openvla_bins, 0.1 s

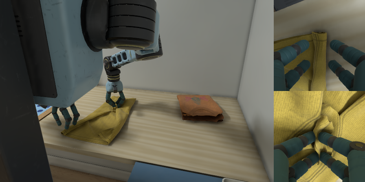R -109 70 1015, 2 92 38, -98 9 -16, 0, tips 19 -11 129, 19 5 127, -19 6 129, -19 -6 128. L -283 127 804, 2 92 38, -81 -21 55, 30, tips 19 23 131, 19 -23 131, -19 -23 131, -19 23 131. Base. Camera 465, -2 -93 -38

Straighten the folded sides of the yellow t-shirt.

128 128 128 128 128 128 0 128 128 128 128 128 128 128 128 128 128 128 128 128 132 130 128 128 128 68 128 128 128 128 128 128 128 128 128 128 128 128 128 128 128
